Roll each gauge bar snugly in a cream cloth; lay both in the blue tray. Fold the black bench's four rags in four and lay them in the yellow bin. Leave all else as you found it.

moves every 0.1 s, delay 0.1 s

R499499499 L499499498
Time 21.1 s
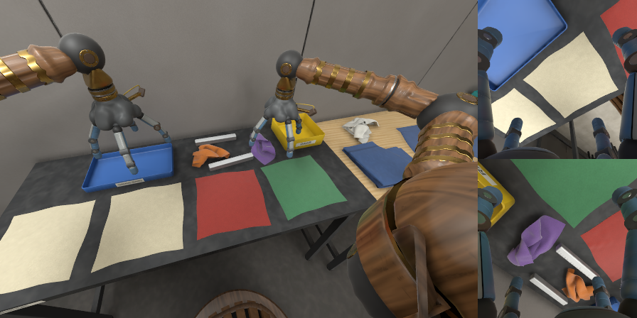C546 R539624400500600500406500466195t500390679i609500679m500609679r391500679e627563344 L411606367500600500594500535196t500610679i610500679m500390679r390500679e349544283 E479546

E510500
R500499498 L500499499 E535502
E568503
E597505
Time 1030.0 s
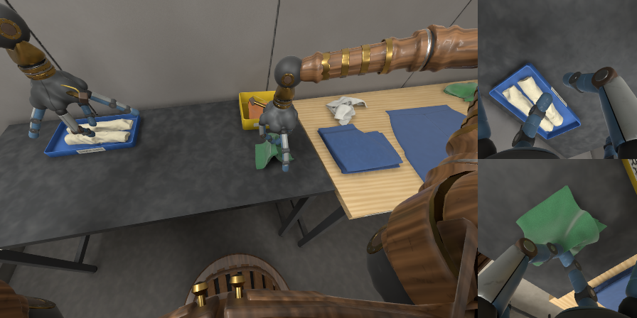C554 R534638372500600500598500517000t500499673i639500661m499516681r360500661e627538336 L379608360500600499533499406030t500525679i646500657m500475679r354500658e333541267 E490554

R500485499
R500484499500499500500
R501484499
R501485500500499500500
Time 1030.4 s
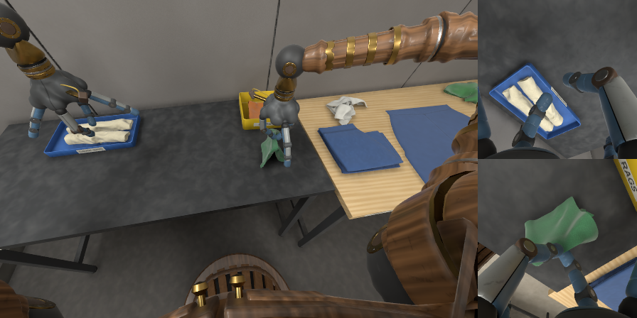C554 R534631372500600500598500519000t500499673i639500661m499516681r360500661e627533334 L379607360500600499533499406030t500525679i646500657m500475679r354500658e333541267 E490554

R501486500500499500500
R501489501500497500500
R500491502500494500500
R500494502500491500500
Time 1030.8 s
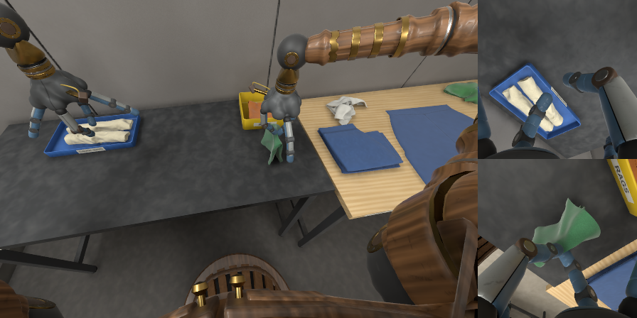C554 R534626373500600500597500523000t500499673i639500661m499516681r360500661e628531333 L379607360500600499533499406030t500525679i646500657m500475679r354500658e333541267 E490554

R501497502500490500500
R501498502500490500500e497501503
R500498501500490500500
R500498501500489500500m501492496
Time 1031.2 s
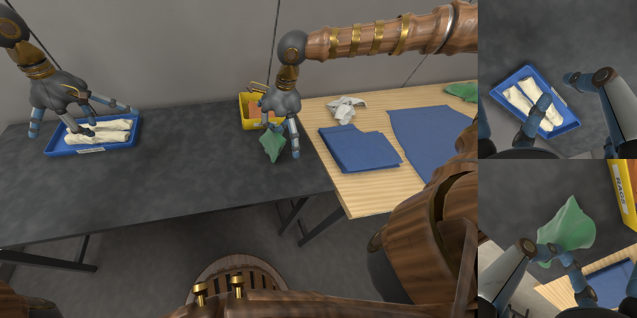C554 R534625374500600499593500537000t500499673i639500661m499516681r360500661e627531333 L379607360500600499533499406030t500525679i646500657m500475679r354500658e333541267 E490554

R501498502501489500500
R501498503501490500500
R501498502500490500500
R500498502500489500500
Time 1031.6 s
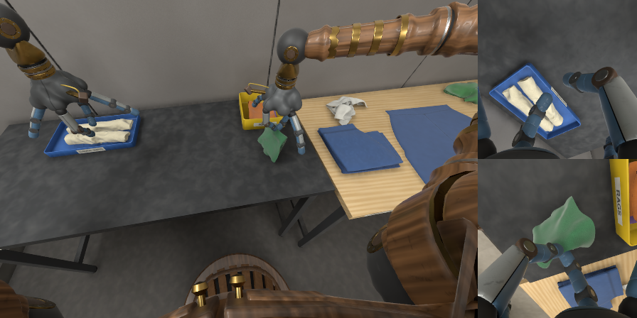C554 R534624375500600500585500552000t500499673i639500661m499517681r360500661e628532333 L379607360500600499533499406030t500525679i646500657m500475679r354500658e333541267 E490554

R500498502500489500500
R501499502500490500500
R501499502500490500500e497502503
R501499502500489500500
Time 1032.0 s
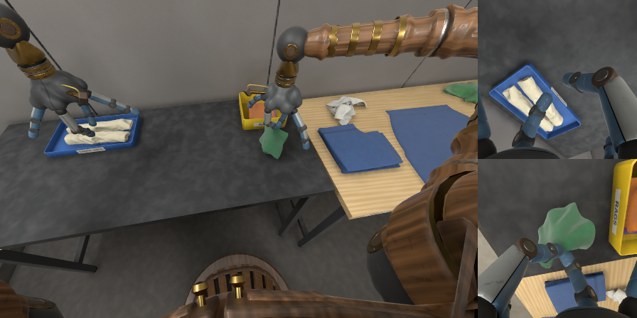C554 R534624377500600500574500567000t500500673i639500661m499517681r360500661e628534334 L379607360500600499533499406030t500525679i646500657m500475679r354500658e333541267 E490554

R500498502500489500500
R500499503500490500500
R501499503500490500500
R501499503500489500500
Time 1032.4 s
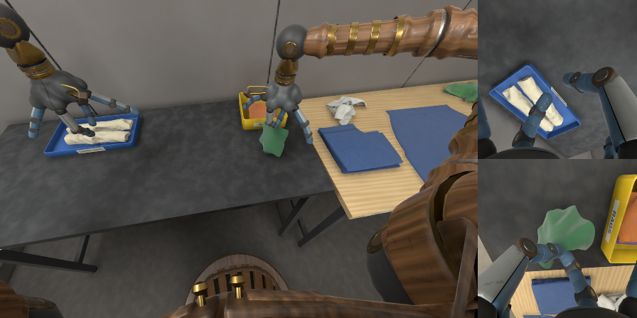C554 R534623378500600500563500577000t500500672i639500661m499517681r360500661e627535335 L379607360500600499533499406030t500525679i646500657m500475679r354500658e333541267 E490554

R501499503501489500500
R500499504501490500500e497501503
R501499504500490500500
R501499505500490500500
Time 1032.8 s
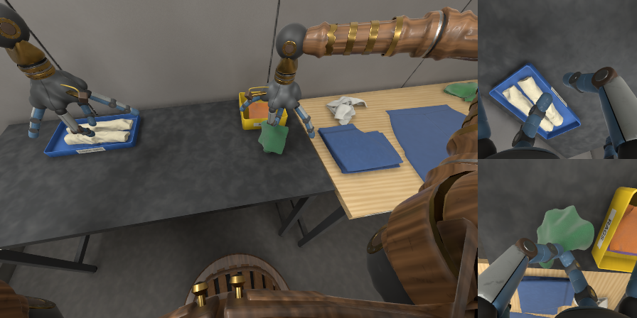C554 R534623380500600500548500588000t500500672i639500661m499517681r360500661e627537336 L379607360500600499533499406030t500525679i646500657m500475679r354500658e333541267 E490554

R501499505500489500500
R501500504500489500500
R501500504500490500500
R501500505501490500500
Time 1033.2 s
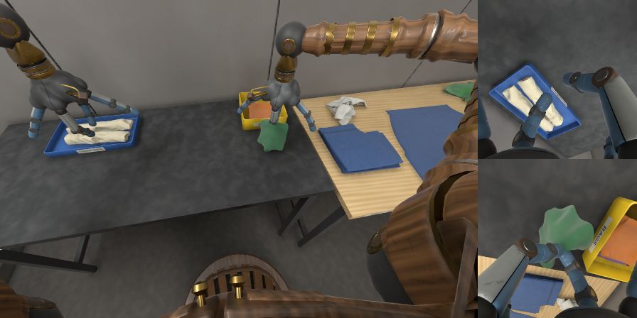C554 R534623383500600499532500595000t500500672i639500661m499517681r360500661e627539336 L379607360500600499533499406030t500525679i646500657m500475679r354500658e333541267 E490554

R500500505501489500500
R500500504500489500500e496503504
R501500504500490500500e496502504
R501500504500490500500e497505504
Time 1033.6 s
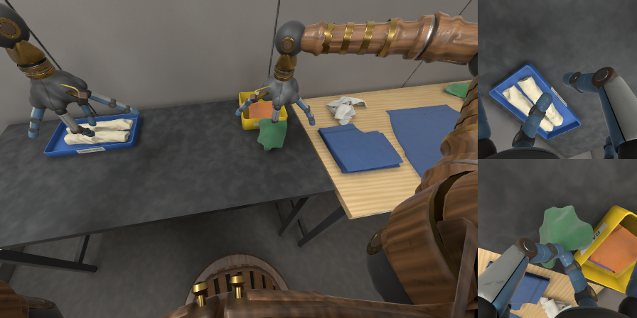C554 R534624385500600500518500598000t500500672i639500661m499517681r360500661e626540337 L379607360500600499533499406030t500525679i646500657m500475679r354500658e333541267 E490554

R501500505500490500500e497505504
R501500505500489500500e496504504
R501499504500490500500
R500499503500491500500
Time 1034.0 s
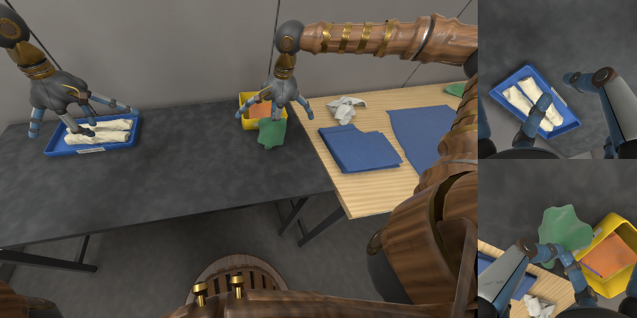C554 R534624387500600500502500600000t500500672i639500661m499517682r360500661e626541338 L379607360500600499533499406030t500525679i646500657m500475679r354500658e333541267 E490554

R500500503501493500500
R501500502501495500500
R501499501500497500500
R501499500
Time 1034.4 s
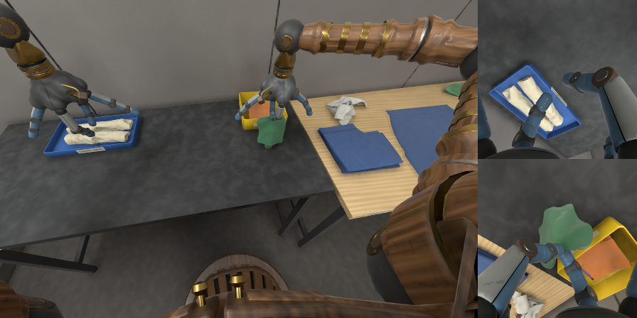C554 R534624389500600500491500600000t500500672i639500661m499517682r360500661e625543339 L379607360500600499533499406030t500525679i646500657m500475679r354500658e333541267 E490554

hold
hold
hold
hold
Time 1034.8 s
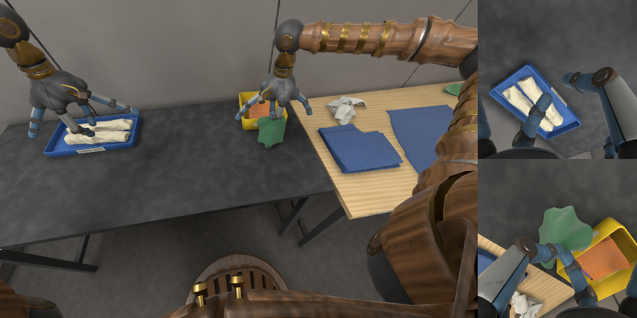C554 R534624389500600500491500600000t500500672i639500661m499517682r360500661e625543339 L379607360500600499533499406030t500525679i646500657m500475679r354500658e333541267 E490554

hold
hold
hold
hold
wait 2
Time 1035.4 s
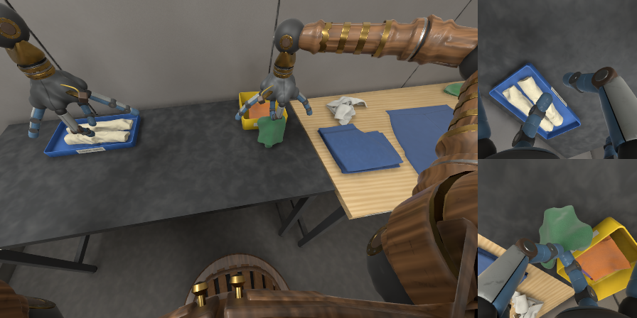C554 R534624389500600500491500600000t500500672i639500661m499517682r360500661e625543339 L379607360500600499533499406030t500525679i646500657m500475679r354500658e333541267 E490554

hold
R501499499500497500500
R501499499500495500500
R501499499500494500500
R501498498500492500500
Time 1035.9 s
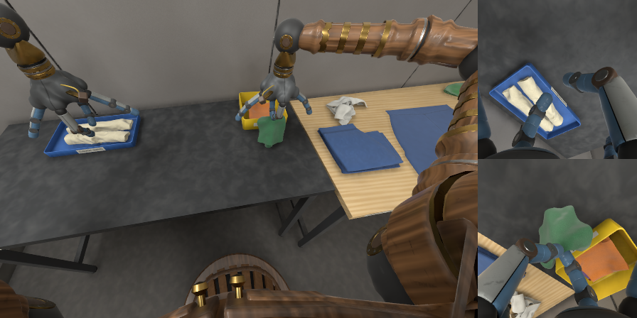C554 R534624389500600500487500599000t500500672i639500661m499517682r360500661e625543339 L379607360500600499533499406030t500525679i646500657m500475679r354500658e333541267 E490554

R501498498500490500500
R501498498500490500500
R500498499500490500500m501492496e499500501
R500498499500490501500
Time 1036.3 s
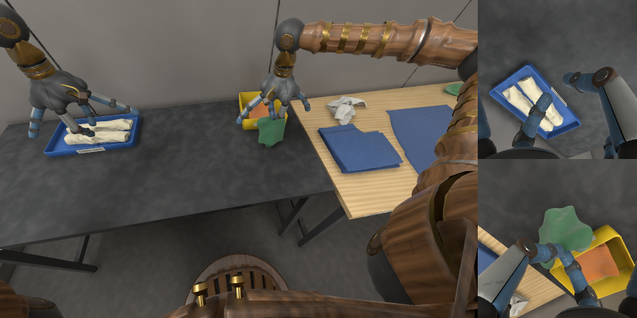C554 R534623389500600500474501596000t500500672i639500661m499517682r360500661e626544339 L379607360500600499533499406030t500525679i646500657m500475679r354500658e333541267 E490554

R500498498500490500500
R501498498500490500500t500506496
R501498499500489500500
R501498499500489500500
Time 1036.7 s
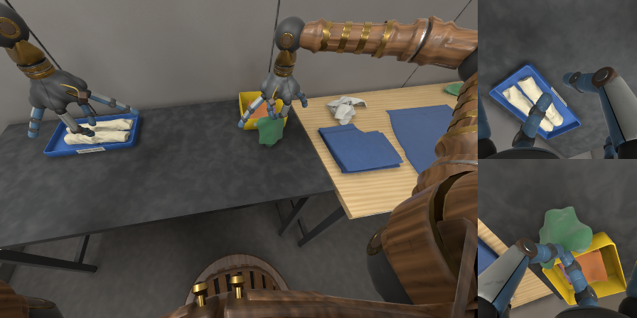C554 R534622388500600500459500591000t500500672i639500661m499517682r360500661e626544339 L379607360500600499533499406030t500525679i646500657m500475679r354500658e333541267 E490554

R500498498500490500500m501492496
R500498498500490500500e499499501
R501498498500490500500
R501498498500490500500
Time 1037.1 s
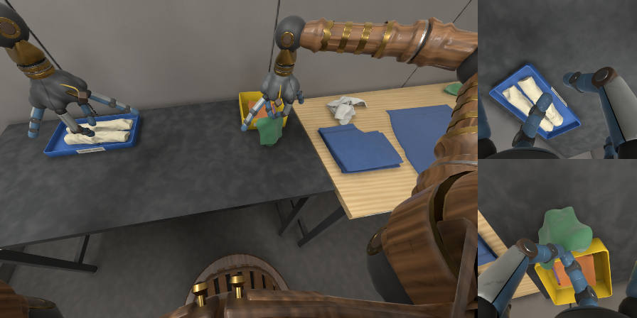C554 R534622388500600499444500583000t500500672i639500661m499517682r360500661e626544339 L379607360500600499533499406030t500525679i646500657m500475679r354500658e333541267 E490554

R501498498500490500500
R501498499500490500500
R501498499501489500500
R500498499501489500500
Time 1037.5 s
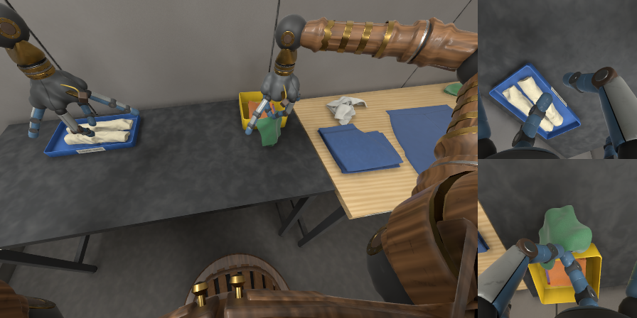C554 R534621388500600500430500571000t500501672i639500661m499517682r360500661e626546339 L379607360500600499533499406030t500525679i646500657m500475679r354500658e333541267 E490554

R500498498500490500500
R500498498500490500500e498501502
R501498499500490500500
R501498499500490500500
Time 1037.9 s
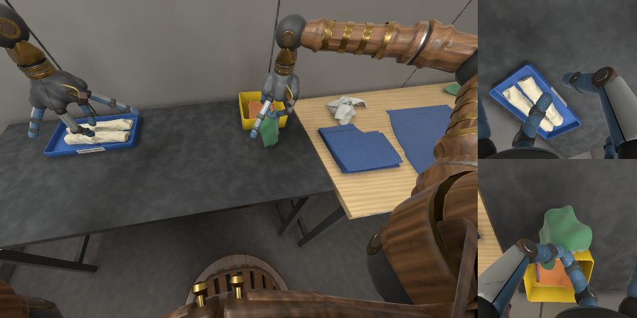C554 R534621388500600500420500561000t500501672i639500661m499517682r360500661e626546339 L379607360500600499533499406030t500525679i646500657m500475679r354500658e333541267 E490554

R501498498500490500500
R501498498500490500500
R501499498500489500500m501492496e499501501
R501499499500489500500
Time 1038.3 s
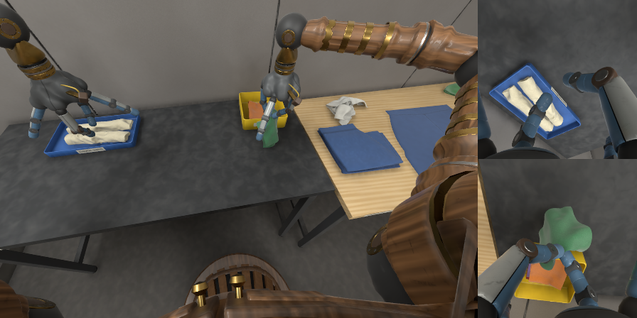C554 R534620388500600500412500547000t500501672i639500661m499517682r360500661e627547339 L379607360500600499533499406030t500525679i646500657m500475679r354500658e333541267 E490554

R500498499500490500500
R500498498500490500500
R501499498500490500500
R501499499500490500500
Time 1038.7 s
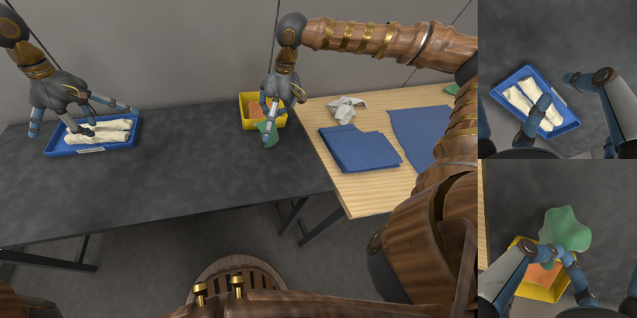C554 R534620387500600500405500532000t500501672i639500661m499517682r360500661e627547339 L379607360500600499533499406030t500525679i646500657m500475679r354500658e333541267 E490554

R500498499500490500500
R500498498500490500500e499499501
R501498498500489500500
R501498499500489500500
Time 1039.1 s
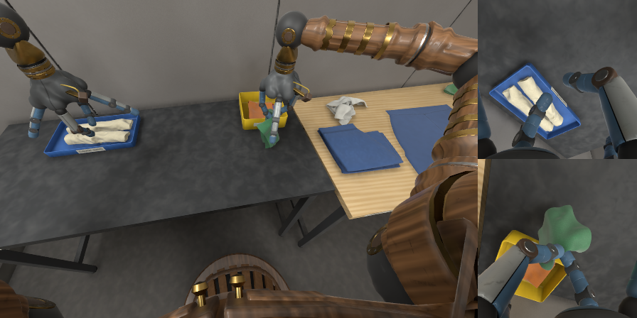C554 R534620387500600500401500516000t500501672i639500661m499517682r360500661e627548339 L379607360500600499533499406030t500525679i646500657m500475679r354500658e333541266 E490554

R501499499500490500500
R501499499500490500500
R501499498500491500500
R500499498500493500500
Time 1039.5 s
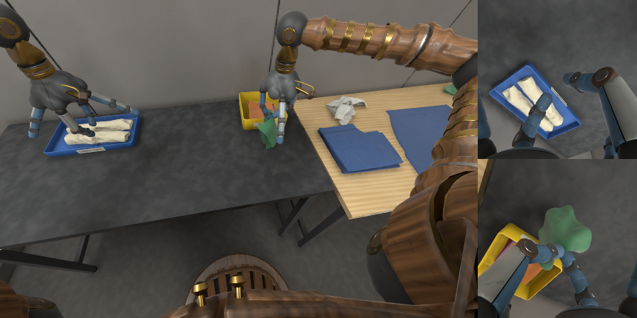C554 R534619387500600500400500498000t500501672i639500661m499517682r360500661e627549339 L379607360500600499533499406030t500525679i646500657m500475679r354500658e333541267 E490554

R500499499500495500500
R501499499500497500500
R501499499
hold
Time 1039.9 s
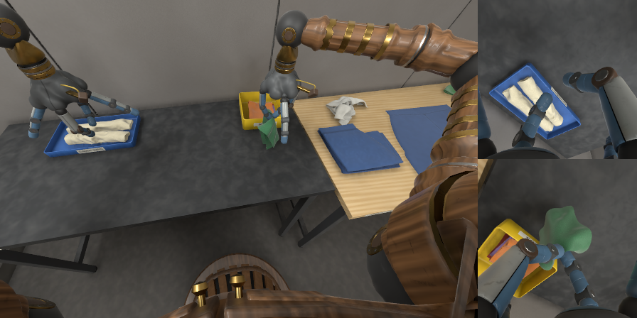C554 R534619387500600499400500491000t500501672i639500661m499517682r360500661e627549339 L379607360500600499533499406030t500525679i646500657m500475679r354500658e333541267 E490554

hold
hold
hold
hold
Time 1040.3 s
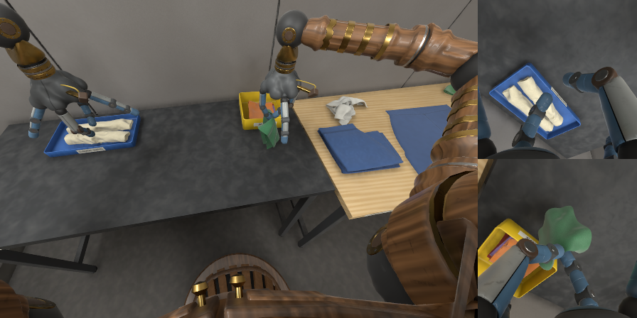C554 R534619387500600499400500491000t500501672i639500661m499517682r360500661e627549339 L379607360500600499533499406030t500525679i646500657m500475679r354500658e333541267 E490554

hold
hold
hold
hold
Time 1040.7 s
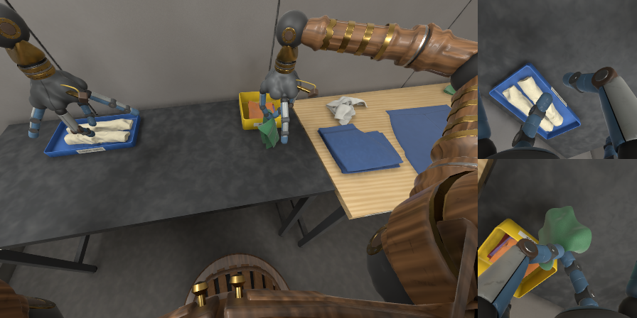C554 R534619387500600499400500491000t500501672i639500661m499517682r360500661e627549339 L379607360500600499533499406030t500525679i646500657m500475679r354500658e333541267 E490554

hold
hold
R501499499501497501500
R501499499501495501500
R501500499500493500500e497499502
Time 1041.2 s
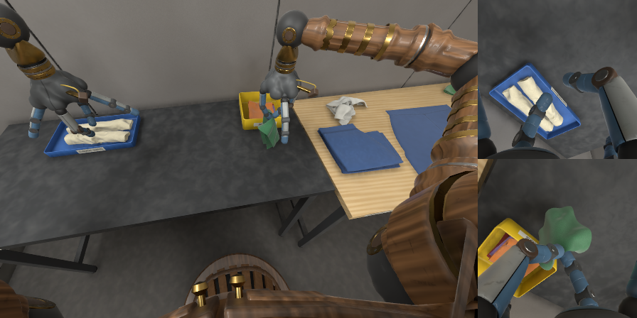C554 R534619387500600500401500489000t500501672i639500661m499517682r360500661e627550339 L379607360500600499533499406030t500525679i646500657m500475679r354500658e333541267 E490554

R500500500500491500500
R500500500500490500500
R501500500500490500500
R501500500500490500500
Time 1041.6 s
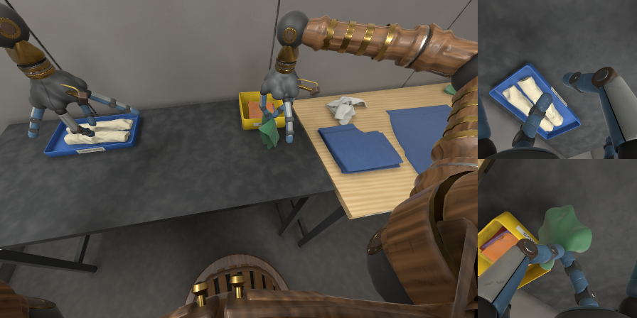C554 R534619387500600500403500477000t500501672i639500661m499517682r360500661e627550339 L379607360500600499533499406030t500525679i646500657m500475679r354500658e333541267 E490554

R500499500500490500500
R500499500500489500500
R500500500500489500500
R501500500500490500500e498501502
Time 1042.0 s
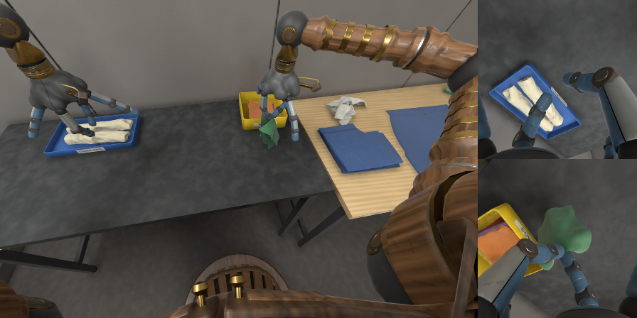C554 R534619388500600500408500461000t500501672i639500661m499517682r360500661e627551339 L379607360500600499533499406030t500525679i646500657m500475679r354500658e333541267 E490554

R501500500501490500500
R501499500501489500500
R500500500500489500500
R500500501500490500500
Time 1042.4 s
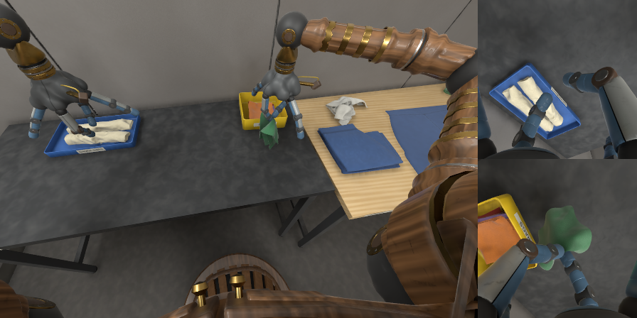C554 R534620388500600500416500446000t500501672i639500661m499517682r360500661e627552339 L379608360500600499533499406030t500525679i646500657m500475679r354500658e333541267 E490554

R501500500500490500500
R501499500500489500500
R501499500500489500500e499500501
R500500500500489500500
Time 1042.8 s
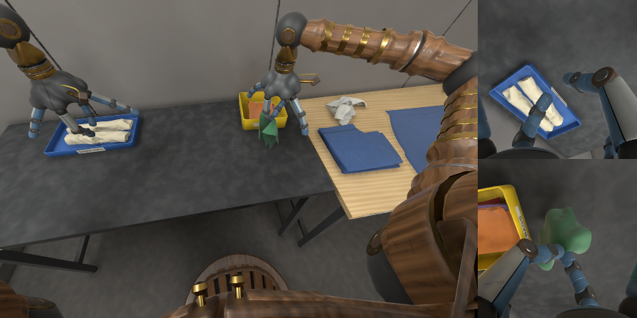C554 R534620389500600500426500433000t500501672i639500661m499517682r360500661e627553340 L379608360500600499533499406030t500525679i646500657m500475679r354500658e333541267 E490554

R500500500500490500500
R500500500500490500500
R501500501500489500500
R501500502501489500500
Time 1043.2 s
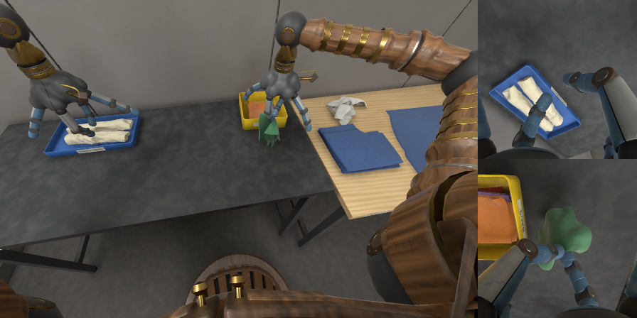C554 R534620389500600499438500422000t500501672i639500661m499517682r360500661e626554340 L379607360500600499533499406030t500525679i646500657m500475679r354500658e333541267 E490554

R500500502501490500500
R500500501500490500500e498501502
R500500501500489500500
R500500502500489500500
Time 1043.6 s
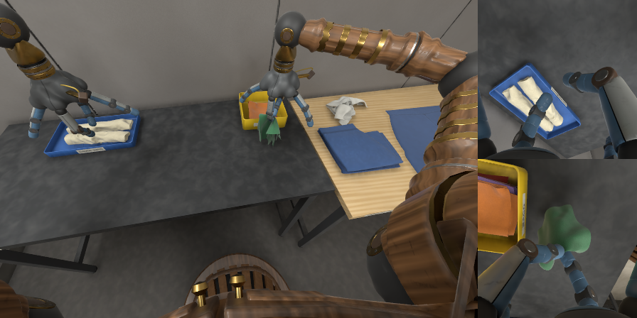C554 R534621390500600500452500412000t500501672i639500661m499517682r360500661e626554341 L379607360500600499533499406030t500525679i646500657m500475679r354500658e333541267 E490554

R501500502500490500500
R501500501500490500500
R500500501500489500500
R500500501500489500500e496501503
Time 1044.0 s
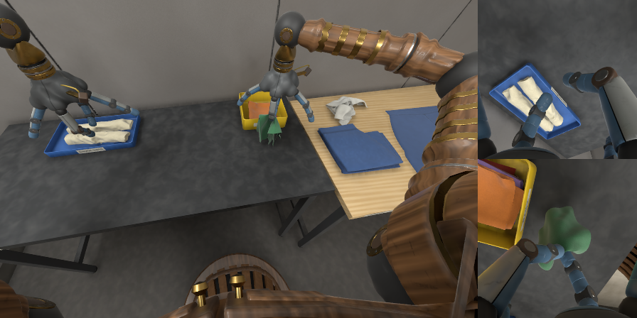C554 R534621392500600500467500406000t500501672i639500661m499517682r360500661e625556341 L379607360500600499533499406030t500525679i646500657m500475679r354500658e333541266 E490554

R500500501500489500500m501492496
R501500501501489501500
R501500502501490501500
R501500502500490500500
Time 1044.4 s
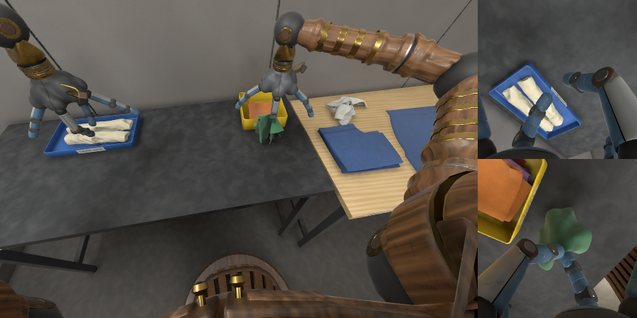C554 R534621393500600500484500401000t500501672i639500661m499518682r360500661e625556341 L379607360500600499533499406030t500525679i646500657m500475679r354500658e333541266 E490554

R500500501500490500500
R500500501500491500500e496500503
R501500501500493500500
R501500500500495500500
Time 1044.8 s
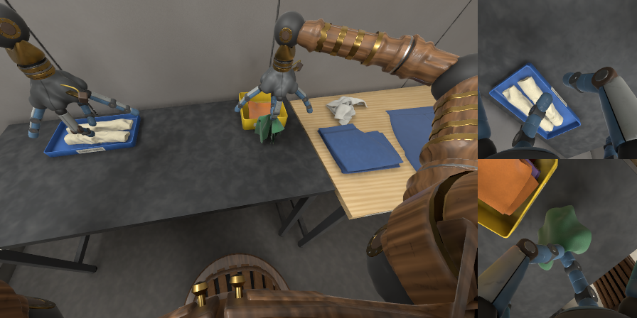C554 R534622394500600500499500400000t500501672i639500661m499518682r360500661e625557342 L379607360500600499533499406030t500525679i646500657m500475679r354500658e333541266 E490554

R501500499500496500500
hold
hold
R500499499
